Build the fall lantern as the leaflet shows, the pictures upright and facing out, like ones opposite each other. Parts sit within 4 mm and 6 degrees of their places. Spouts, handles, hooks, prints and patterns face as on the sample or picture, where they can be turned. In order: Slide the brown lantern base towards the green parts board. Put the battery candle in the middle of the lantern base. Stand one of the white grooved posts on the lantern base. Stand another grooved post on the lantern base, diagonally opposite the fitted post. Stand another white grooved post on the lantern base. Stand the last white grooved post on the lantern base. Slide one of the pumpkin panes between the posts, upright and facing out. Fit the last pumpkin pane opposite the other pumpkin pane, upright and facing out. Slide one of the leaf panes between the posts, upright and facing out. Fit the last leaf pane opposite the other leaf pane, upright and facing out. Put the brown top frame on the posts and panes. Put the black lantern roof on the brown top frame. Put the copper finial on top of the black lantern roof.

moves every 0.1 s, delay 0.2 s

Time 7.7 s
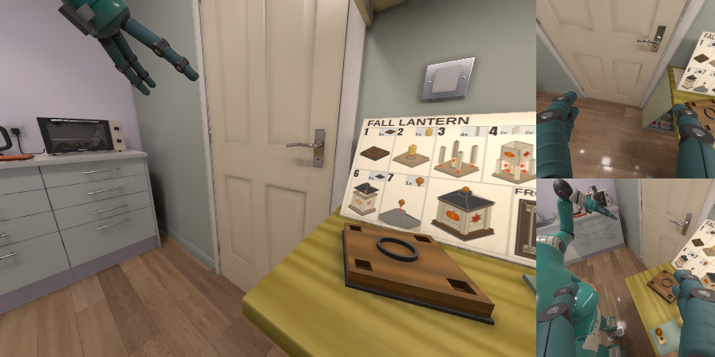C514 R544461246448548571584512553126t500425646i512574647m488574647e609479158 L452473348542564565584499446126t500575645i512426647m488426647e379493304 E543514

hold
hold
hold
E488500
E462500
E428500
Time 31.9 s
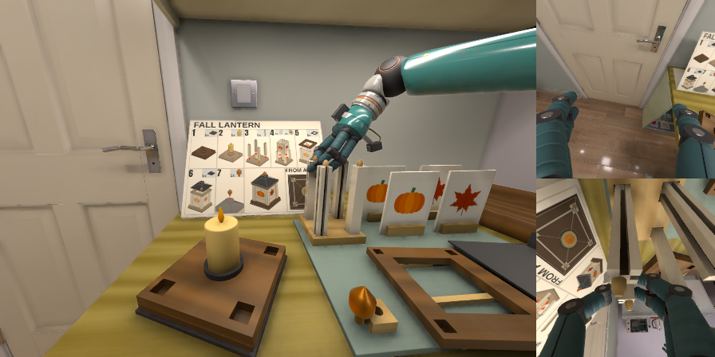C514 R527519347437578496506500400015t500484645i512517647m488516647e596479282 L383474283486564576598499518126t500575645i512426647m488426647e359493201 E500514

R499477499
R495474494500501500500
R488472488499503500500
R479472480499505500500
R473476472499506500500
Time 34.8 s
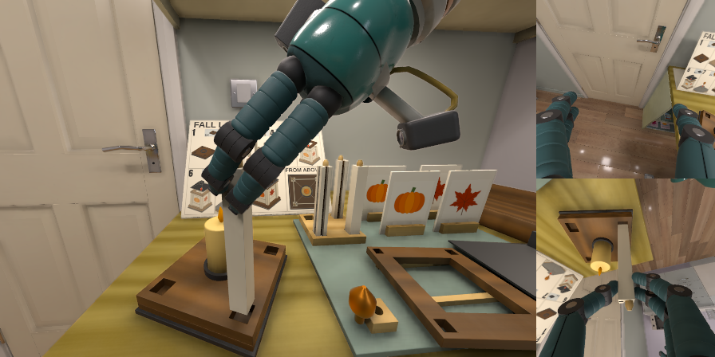C514 R494511289438577516472498404015t500484645i512516646m488516647e605466277 L383473283486564576598499518126t500575645i512426647m488426647e359493201 E500514

R500506500
R500506500
R500505500
R500504500
R500504500
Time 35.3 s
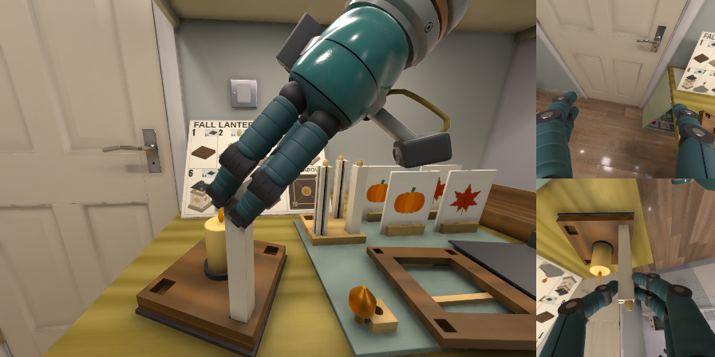C514 R495514289438577516473498404015t500484645i512516646m488516647e605468277 L383473283486564576598499518126t500575645i512426647m488426647e359493201 E500514

hold
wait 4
R500505500t500519491i500485494m500484493
R500508500500501500500t500526486i500479491m500479490
R500509499t500527486m500478490
R500510499i500479491
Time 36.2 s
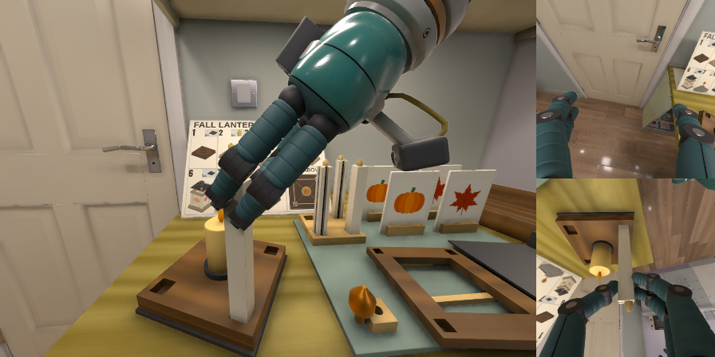C514 R494514289437576516473498404014t500484645i512516646m488515647e605469277 L383474283486564576598499518126t500575645i512426647m488426647e359493201 E500514

R500511500500501499500
R500512500
R500513500
R500513500500501499500
R501511500
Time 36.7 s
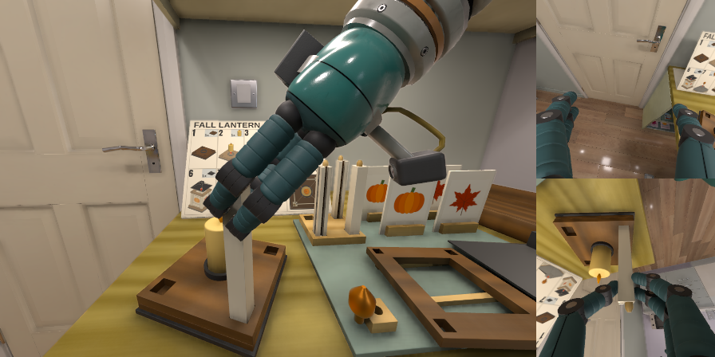C514 R494516289437576517472499404013t500485645i512516646m488515646e605471277 L383474283486564576598499518126t500575645i512426647m488426647e359493201 E500514

hold
hold
R503506500
R504502499e502495499
R503501500
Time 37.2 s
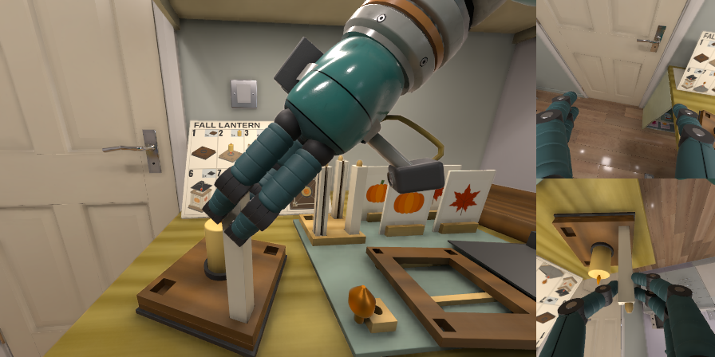C514 R494517289437575518472499404013t500485645i512516646m488515646e605472277 L383474283486564576598499518126t500575645i512426647m488426647e359493201 E500514

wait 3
R501502500
hold
hold
Rt500514494i500489496m500489496
Rt500501500i500499500m500499500
Rt500498500i500501500m500501500
Rt500497500i500502500m500502500
Rt500497500i500503500m500503500
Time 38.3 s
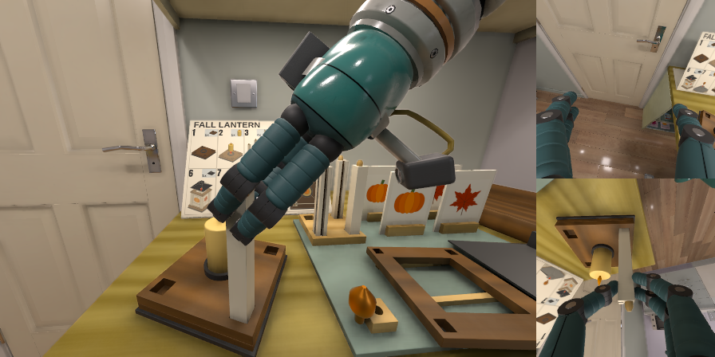C514 R495517289437576518471499404016t500484645i512517646m488516646e606470276 L383473283486564576598499518126t500575645i512426647m488426647e359493201 E500514

Rt500492500i500508500m500508500
Rt500488500i500512500m500513500
Ri500510500m500511500
Ri500506500m500507500
R500500500t500497500
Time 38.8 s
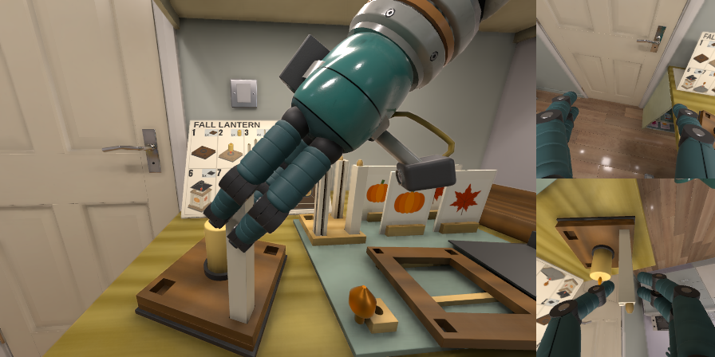C514 R495517289438576518471499404035t500474645i512526646m488526647e606470276 L383473283486564576598499518126t500575645i512426647m488426647e359493201 E500514

hold
hold
R500496500
R500490500
R500482500
R501475500
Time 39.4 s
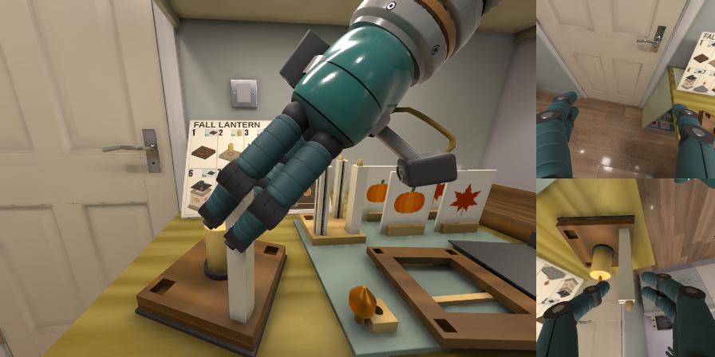C514 R495516289438576518471499404044t500469645i512530646m488530647e606470276 L383473283486564576598499518126t500575645i512426647m488426647e359493201 E500514

R505470505500499500500
R512469515499498500500
R521471526499497500500
R529475536500495500500
R534481543500494499500e515496487
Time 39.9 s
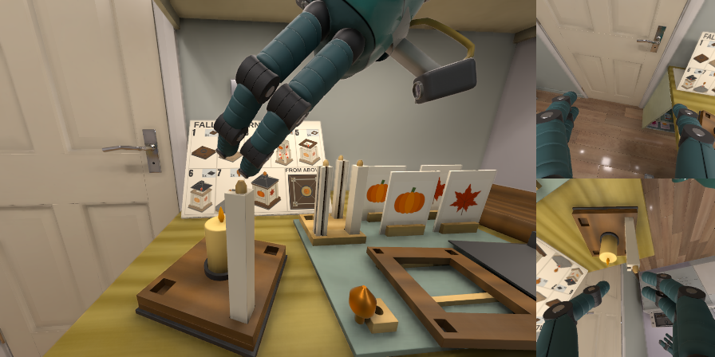C514 R499502293438576516473498404044t500469645i512530646m488530647e608462274 L383473283486564576598499518126t500575645i512426647m488426647e359493201 E500514

R537487547500494499500
R538492548501494499500
R538496548501494499500
R538499548500494499500
R538501548500494500500
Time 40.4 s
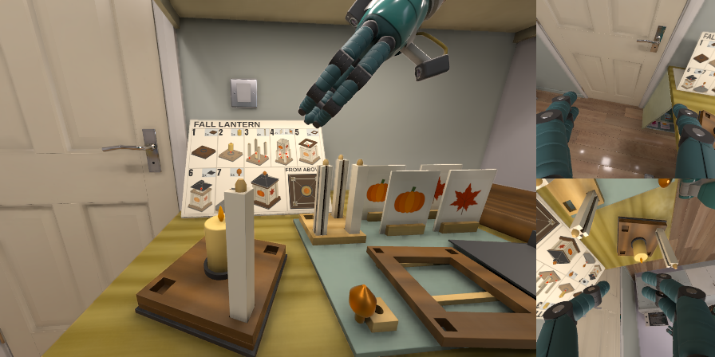C514 R519494317438577511483499402044t500469645i512530646m488530647e614461268 L383473283486564576598499518126t500575645i512426647m488426647e359493201 E500514

R536506547501494500500
R533511543501495499500
R527517536501497499500
R520523528501498500500
R513524518
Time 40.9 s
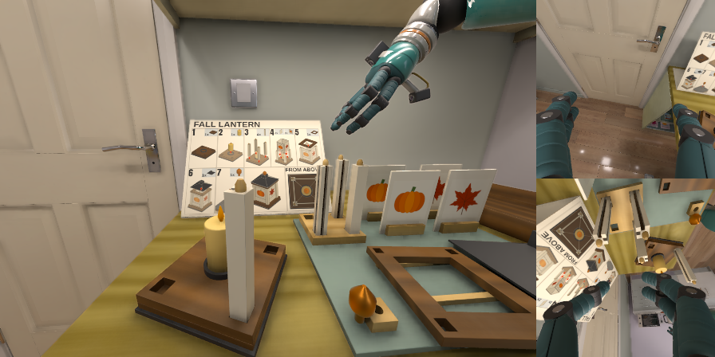C514 R539497341437578504493499400044t500469645i512530646m488530647e609466274 L383473283486564576598499518126t500575645i512426647m488426647e359493201 E500514

R506519508
R501511502
R499506500
hold
hold
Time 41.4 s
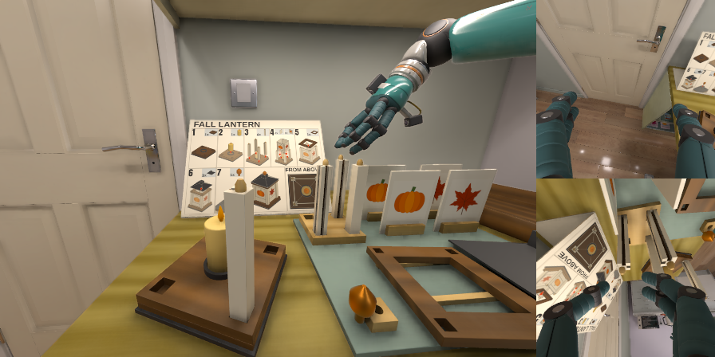C514 R543506347437578503495500400044t500469645i512530646m488530647e606471277 L383473283486564576598499518126t500575645i512426647m488426647e359493201 E500514

hold
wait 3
R501505501t500504500i500495500m500495500
R502510501
R502515501t500504500m500495500
R502516501t500504500i500495500m500495500
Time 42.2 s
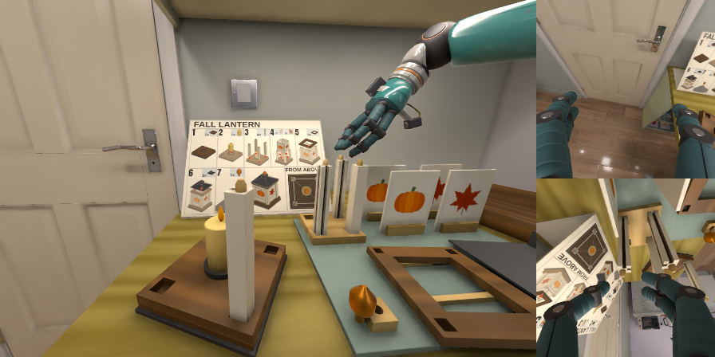C514 R544508348438578504494500400040t500471645i512528646m488528647e606471277 L383473283486564576598499518126t500575645i512426647m488426647e359493201 E500514

R501517501t500504500i500495500m500495500
R500516501t500504500m500495500
R500514501t500504500i500495500m500495500
R500510500t500504500i500495500m500495500
R500506500t500504500m500495500
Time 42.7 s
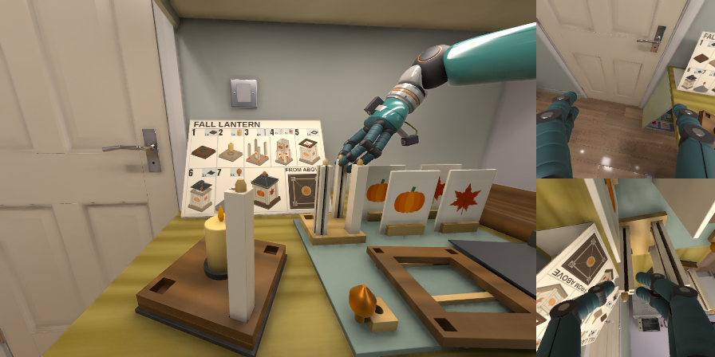C514 R544516348438578503494500400029t500476645i512522646m488522647e606475276 L383473283486564576598499518126t500575645i512426647m488426647e359493201 E500514

Rt500504500i500495500m500495500
Rt500504500i500495500m500495500
R500500500t500499500m500495500
Rt500502499i500499499m500498499
Rt500508497i500496498m500495498
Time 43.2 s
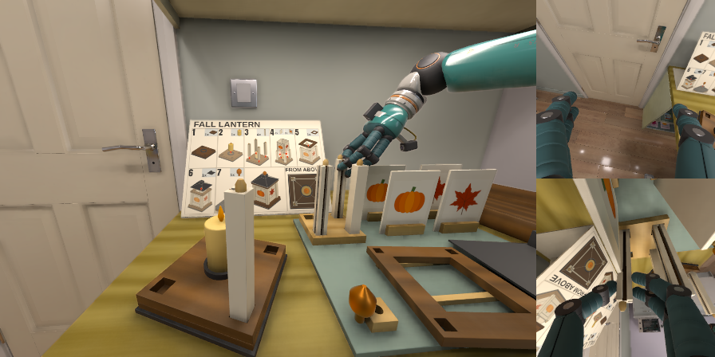C514 R544519348438578503494500400018t500481646i512516647m488515647e606477276 L383473283486564576598499518126t500575645i512426647m488426647e359493201 E500514

Rt500514495i500493497m500493497
R500499500i500492497m500491496
R500498500t500512495i500491497
R500493500m500490496
R500487500t500512496
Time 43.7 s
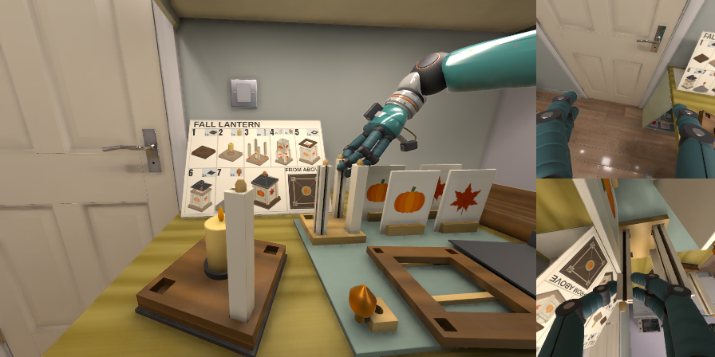C514 R544519348438578503494500400016t500482645i512515646m488515646e606477276 L383473283486564576598499518126t500575645i512426647m488426647e359493201 E500514

R500481500
R498477499
R491472498
R481471496
R467473493500501500500
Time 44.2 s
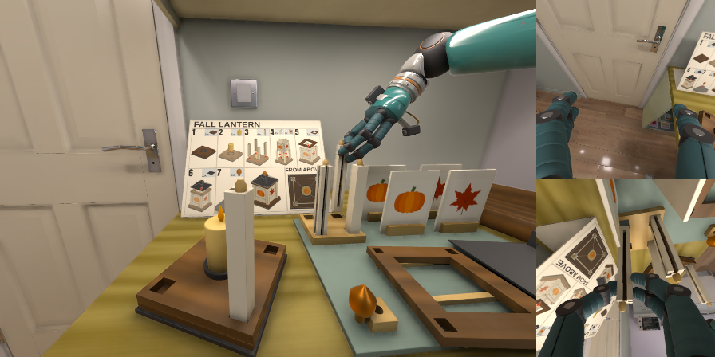C514 R543509348437578504494500400015t500482645i512515646m488515646e606473277 L383473283486564576598499518126t500575645i512426647m488426647e359493201 E500514

R457478489500502500500
R450485484499504500500
R446491480499506500500
R444495477499507500500
R444499476500507501500e486491507
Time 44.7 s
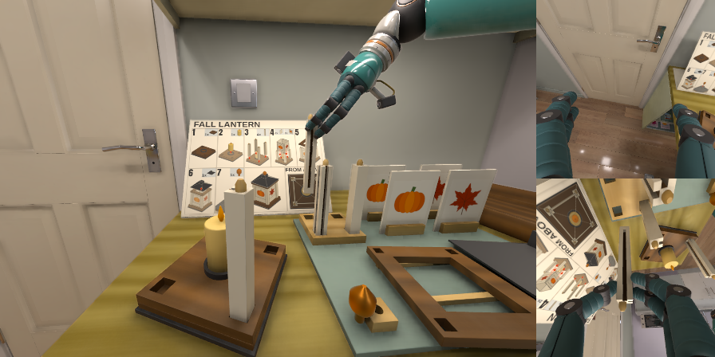C514 R525498344438578505491500400015t500482645i512515646m488515646e601467280 L383473283486564576598499518126t500575645i512426647m488426647e359493201 E500514

R445502476500507501500
R446504475499507501500
R449510476499506501500
R454516478500505501500
R464522483500504500500
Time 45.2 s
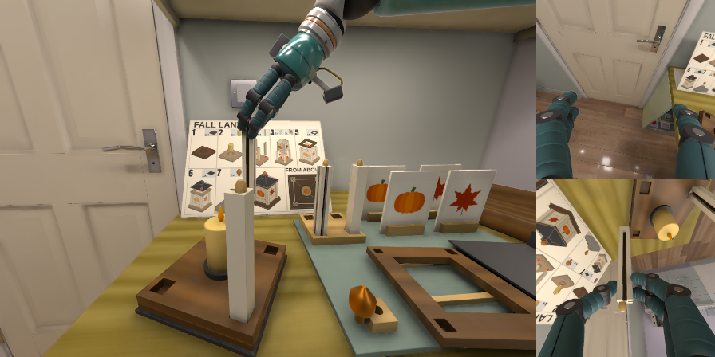C514 R492498330438577513477499403015t500482645i512515646m488515646e592463284 L383473283486564576598499518126t500575645i512426647m488426647e359493201 E500514

R475525488500503500500
R487521494
R496514498
R500507500
R500504500
